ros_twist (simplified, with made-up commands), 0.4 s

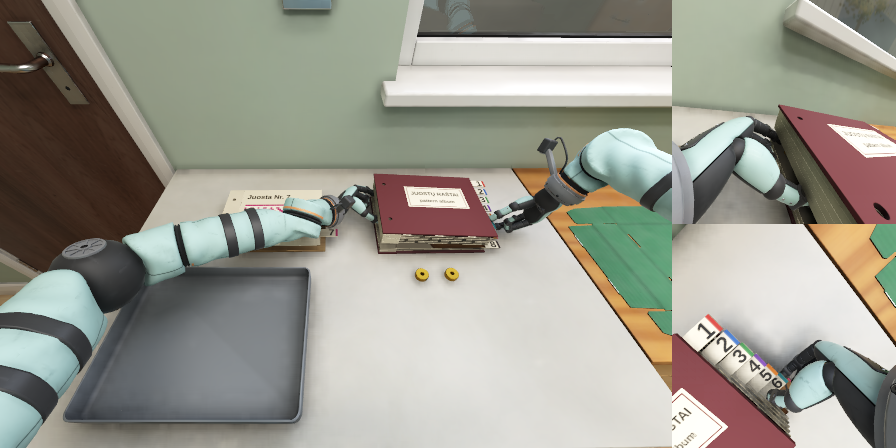R 599 -356 36, 1 86 -50, 0 -50 -86, 7, tips 13 26 104, 13 56 106, 5 37 62. L 659 -116 26, -1 -88 -47, -100 1 0, 47, tips 12 2 104, 12 -80 105, 5 -37 62. Base. Head -2 31. Camera 248 -5 455, 64 -2 -76, -3 -100 1

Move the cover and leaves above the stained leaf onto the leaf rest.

right_twist: {linear: {x: 0.001, y: 0.001, z: 0.044}, angular: {x: 0.06, y: 0.00, z: 0.00}}
right_gripper: {position: 0.004}
right_thumb: {thumb_x: 0.000, thumb_y: 0.000, thumb_z: 0.000}
right_index: {index_x: -0.001, index_y: -0.005, index_z: -0.004}
right_middle: {middle_x: 0.000, middle_y: 0.000, middle_z: 0.000}
left_twist: {linear: {x: 0.000, y: 0.000, z: 0.000}, angular: {x: 0.00, y: 0.00, z: 0.00}}
left_gripper: {position: 0.048}
left_thumb: {thumb_x: 0.003, thumb_y: 0.000, thumb_z: 0.000}
left_index: {index_x: 0.003, index_y: 0.001, index_z: 0.001}
left_middle: {middle_x: 0.000, middle_y: 0.000, middle_z: 0.000}
cmd_vel: {linear: {x: 0.000, y: 0.000}, angular: {z: 0.000}}
head: {pan: 0.00, tilt: 0.00}
